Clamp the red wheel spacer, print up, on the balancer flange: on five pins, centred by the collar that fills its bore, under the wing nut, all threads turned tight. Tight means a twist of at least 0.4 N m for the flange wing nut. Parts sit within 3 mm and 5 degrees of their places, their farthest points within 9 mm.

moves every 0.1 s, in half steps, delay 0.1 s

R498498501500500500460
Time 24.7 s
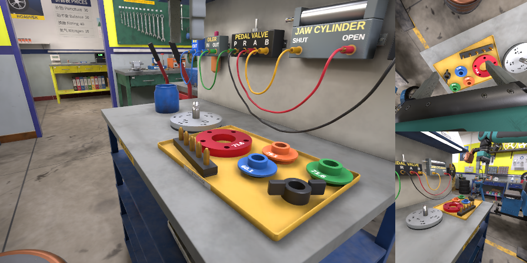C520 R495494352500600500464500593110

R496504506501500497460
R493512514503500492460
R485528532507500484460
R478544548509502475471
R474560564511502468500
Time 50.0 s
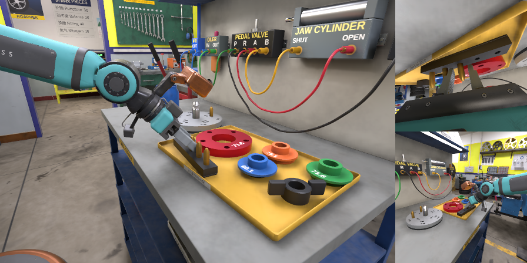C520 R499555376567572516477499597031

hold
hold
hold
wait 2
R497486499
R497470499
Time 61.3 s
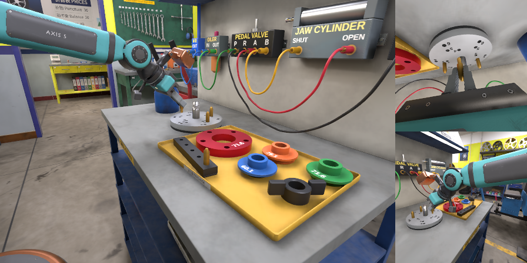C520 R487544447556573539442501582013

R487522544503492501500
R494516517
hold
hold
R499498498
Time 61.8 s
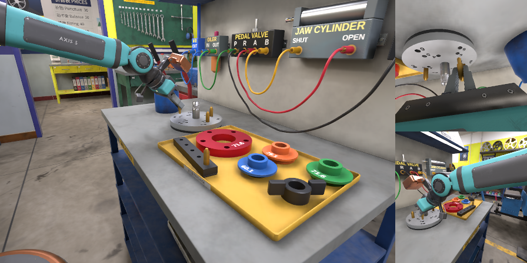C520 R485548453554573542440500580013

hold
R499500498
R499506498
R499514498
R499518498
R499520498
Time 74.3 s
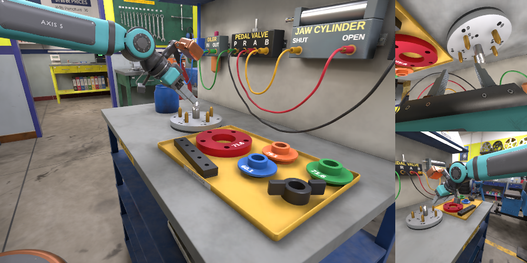C520 R498536425563572528460500592067

R578554426500538496500
R571556430500534496500
R554544446499528498500
R536530462499520498500
R518514480
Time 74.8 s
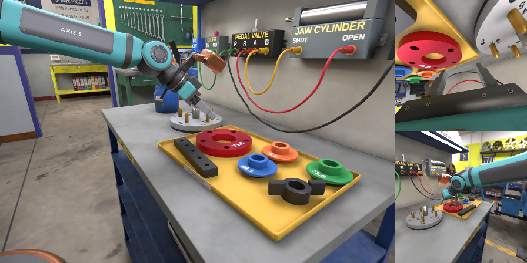C520 R514546411570571511484500599067

hold
hold
hold
R506512498
R512526497
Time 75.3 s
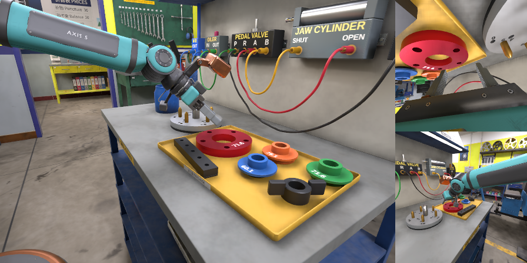C520 R516548409570570509487500599067

R521544498
R523554499
R522552500
R514542498
R506524500
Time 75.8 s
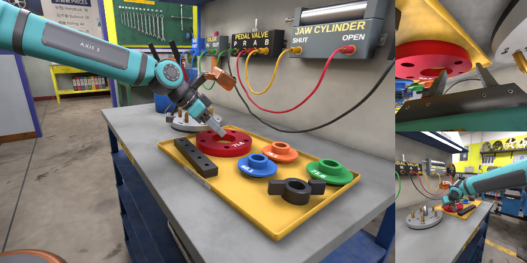C520 R520559409570571509487500599067

hold
hold
hold
R499498498500500500460
R499498498499500498460
R499496498499500498460
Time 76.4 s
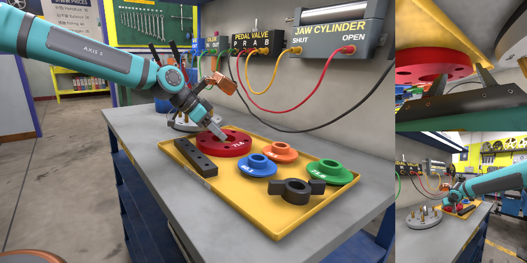C520 R521560409570570509487500599049

R497496499500500500490
R497496499500500500490
R497496499500500500490
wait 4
R499482498
R499464498
R497438499
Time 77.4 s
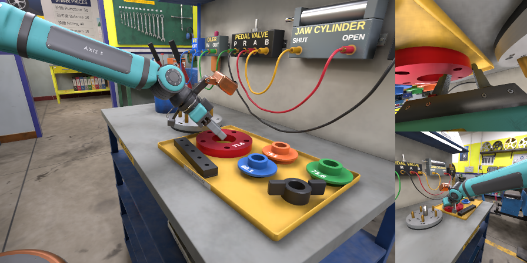C520 R521559409570571509487499599049

R493418505499496496500
R483412526499488496500
R468416549497480497500
R452424578497470499500
R440434597497462499500
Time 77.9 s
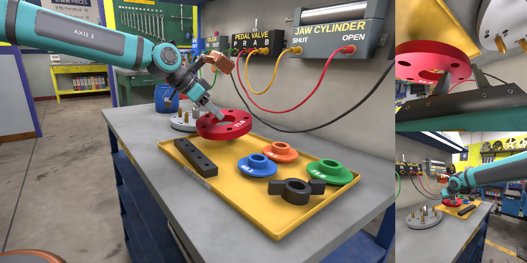C520 R516543417569571517477499597048

R434442609499456498500
R430450615499454498500
R429454617499454498500
R429458617497454497500
R431472612499454496500
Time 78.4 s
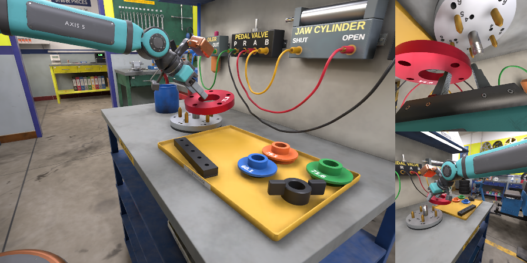C520 R502533442559571539446499584048

R435490602499458498500
R449522581499466498500
R460546557499476498500
R478556531
R487546512499494498500
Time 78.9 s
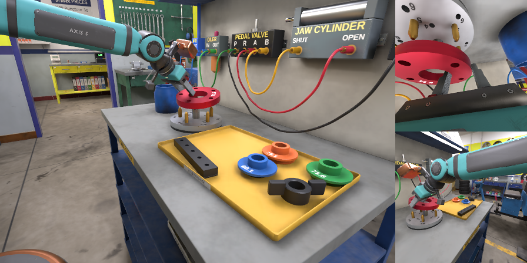C520 R491538459548571552427499569048

R494526502
R497510497
hold
hold
R499496498
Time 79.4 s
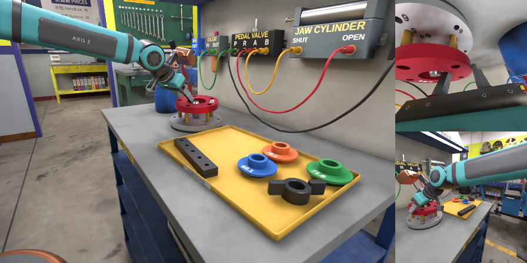C520 R491543459548571552427500568048

R499496498499502498500
R499496498496506500500
R499494498489508500500
R499494498486510502500
R500492496483512500500
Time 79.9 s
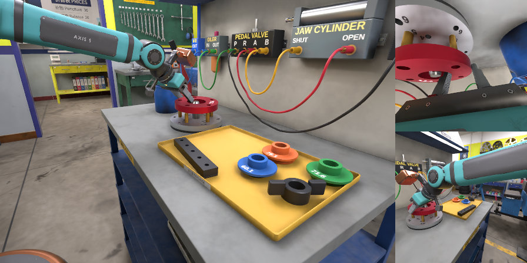C520 R491543460549574546430502571048

hold
hold
R497496497498502501490
R499502498498500501461
hold
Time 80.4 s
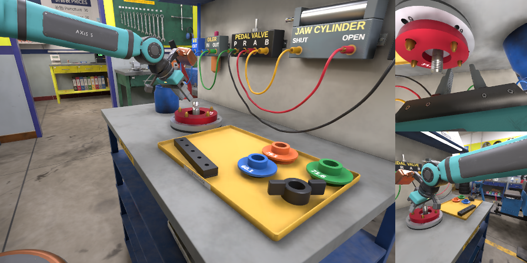C520 R491542459550576540432506573039

R499500498500500500500
R499498498
hold
R499496498
R500486496
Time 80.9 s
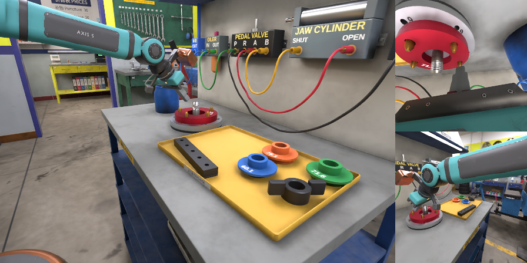C520 R491543459550577540432506573000

R503472490
R519462467502504499500
R536460440504508499540
R556472413503510497540
R567486398503512497540
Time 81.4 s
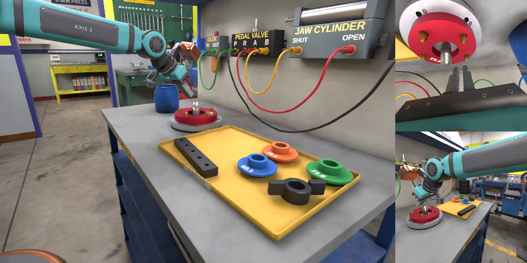C520 R498536449553575539436505576042

R574500390503514497534
R575506386505514496500
R577508385505514496500
R576508383505514496500
R577508385503514497500
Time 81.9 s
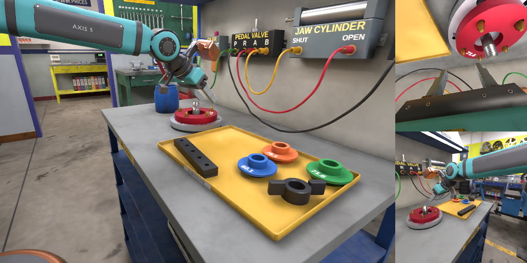C520 R514538427558573537443504582066

R575508386503516497500
R575508386502516495500
R574508384504516494500
R576508383504514494500
R577508385502514495500
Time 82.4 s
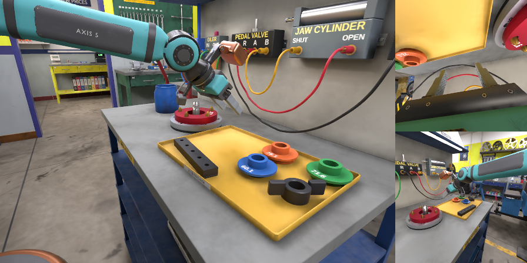C520 R531540402564570533452502588066

R577510385503514497500
R575508386502516495500
R574508384504516494500
R575508386502514495500
R575508386502514495500
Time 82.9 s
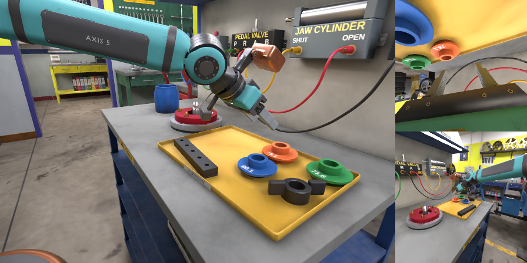C520 R548542377569567527462501593066

R575508386502514495500
R572508389502516495500
R570506394502514495500
R554504416502512495500
R538502439
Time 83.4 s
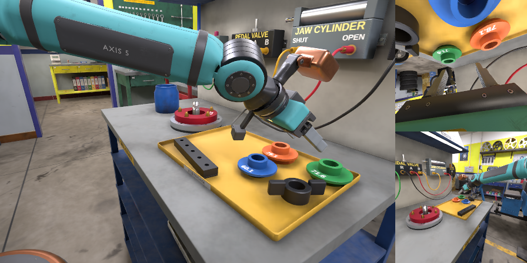C520 R564545353573564522472500596066

R519500467
R507498486499502498500
hold
hold
hold
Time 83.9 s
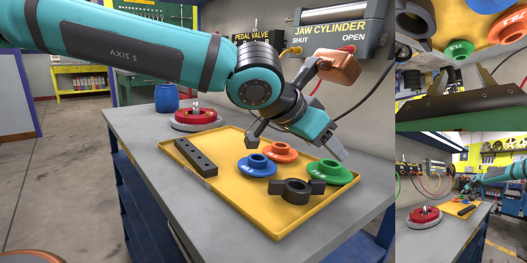C520 R567545349574564520473500596066

hold
hold
R497496503
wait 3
R504508505
R512520508
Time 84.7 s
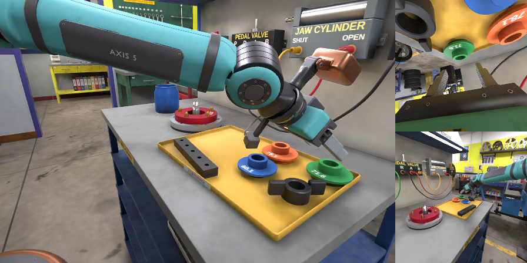C520 R567546349574564520473500596066

R522538513
R527546513501500502500
R526546511
R521536509
R511520506
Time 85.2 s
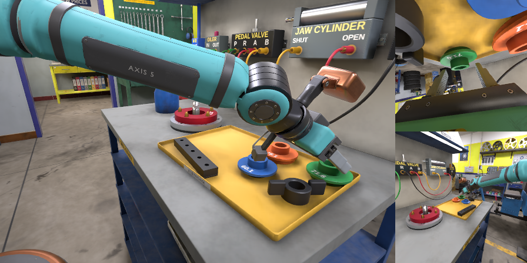C520 R573555351574564521473500596066

hold
hold
hold
R496496501500500500460
R496496501500500500460
R496496501499500498460
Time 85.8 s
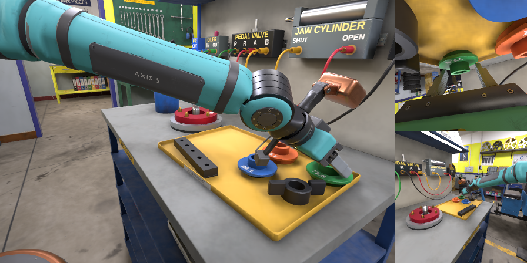C520 R573556352574564521474499596045

R498498501499500498490
R498498501500500500490
R498498501500500500490
hold
hold
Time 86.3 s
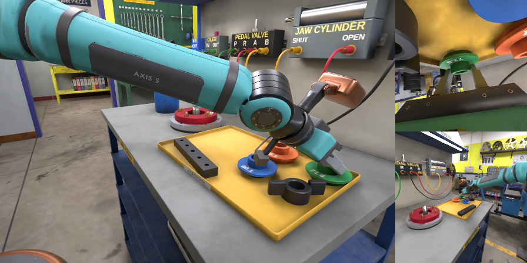C520 R573556352574564521474500596043

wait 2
R498484501
R498468501
R496442500
R490426502
R466430512500498500500
R439444531500496500500
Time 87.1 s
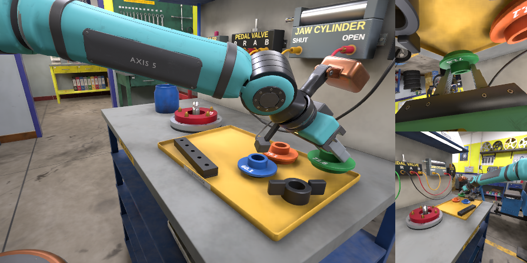C520 R572546352574564521473500596043

R420460558500494500500
R418470585500492500500
R422478600500490500500
R425482608500490500500
R426480610500490500500
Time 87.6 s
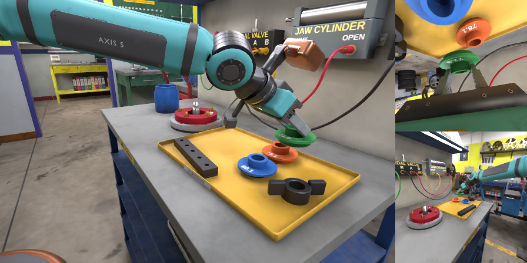C520 R555539369573564525468500595043

R426480610500490500500
R426478610500488500500
R425480608500488500500
R425478608500490500500
R425480608500490500500
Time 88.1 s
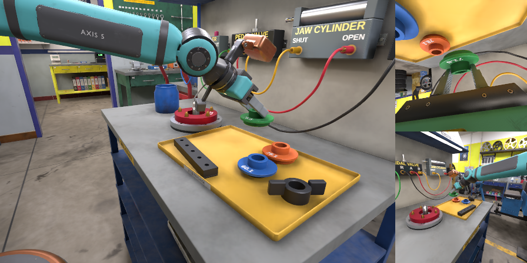C520 R539535393571564530461501592043

R426480610502490499500
R426480610503488501500
R427480607501488502500
R427480607500488500500
R425480608500490500500
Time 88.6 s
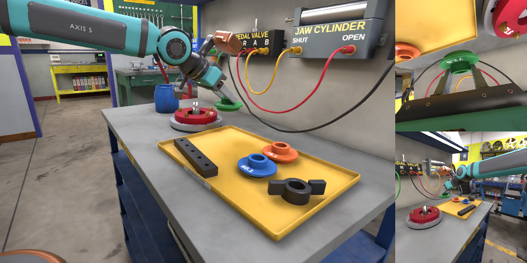C520 R523532417568564535454500589043

R425480608502490499500
R427480607503490501500
R430482604503490501500
R434490598500490500500
R440498587500490500500
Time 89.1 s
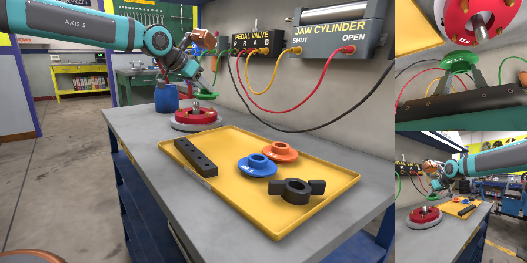C520 R507528440565564540448500585043

R454510564
R470518538
R485516517
hold
R497500499500498500500
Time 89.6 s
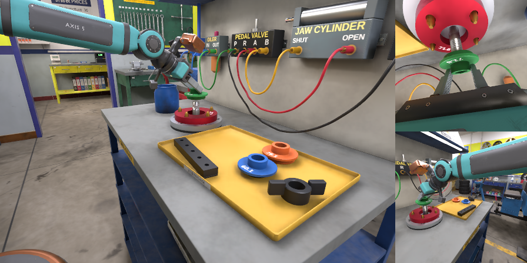C520 R501531449564564542445500584043

hold
hold
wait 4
R500498496
hold
hold
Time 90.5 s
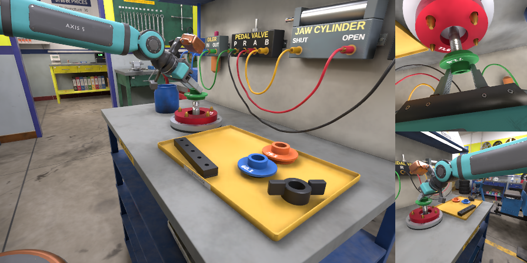C520 R501532449564564543444500583043

hold
hold
R497504499
R497512499
R497520499
R497526499
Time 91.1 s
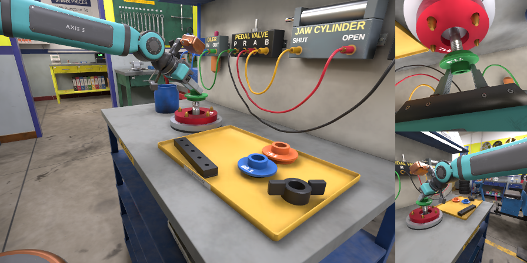C520 R501533449564564543444500583043

R497534499
R497542499
R499544498
R499542498
R499534498
